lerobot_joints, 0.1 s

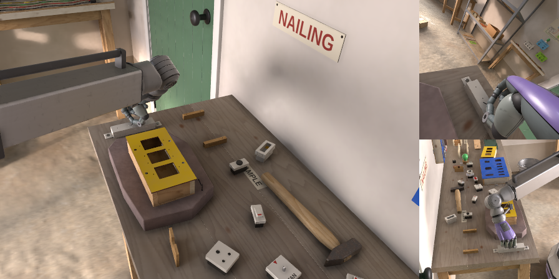R joints -27 80 279 37 -81 -94, 660 431 18, 0 0 -100, -42 91 0, 0, tips 18 42 102, 20 52 102, 7 33 77, -8 30 70, -17 31 62. Torso joints 667. Base. Camera 481 -378 601, 37 70 -62, 90 -44 3
{"j1.pos": -26.6, "j2.pos": 80.3, "j3.pos": 278.7, "j4.pos": 37.5, "j5.pos": -80.9, "j6.pos": -94.4, "grip.pos": 0, "thumb_x.pos": 17.5, "thumb_y.pos": 42.4, "thumb_z.pos": 102.4, "index_x.pos": 19.9, "index_y.pos": 52.2, "index_z.pos": 102.0, "middle_x.pos": 6.9, "middle_y.pos": 32.8, "middle_z.pos": 77.5, "ring_x.pos": -7.9, "ring_y.pos": 29.7, "ring_z.pos": 69.6, "little_x.pos": -17.4, "little_y.pos": 31.2, "little_z.pos": 61.7, "t1.pos": 667.5, "forward.pos": 0.0, "left.pos": 0.0, "turn_left.pos": 0.0}

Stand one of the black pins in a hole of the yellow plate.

{"j1.pos": -26.6, "j2.pos": 80.9, "j3.pos": 277.1, "j4.pos": 37.4, "j5.pos": -81.4, "j6.pos": -94.0, "grip.pos": 0, "thumb_x.pos": 17.6, "thumb_y.pos": 43.9, "thumb_z.pos": 101.9, "index_x.pos": 20.9, "index_y.pos": 49.3, "index_z.pos": 100.0, "middle_x.pos": 6.8, "middle_y.pos": 32.7, "middle_z.pos": 77.3, "ring_x.pos": -8.1, "ring_y.pos": 29.4, "ring_z.pos": 69.1, "little_x.pos": -17.0, "little_y.pos": 31.4, "little_z.pos": 62.2, "t1.pos": 667.6, "forward.pos": 0.0, "left.pos": 0.0, "turn_left.pos": 0.0}
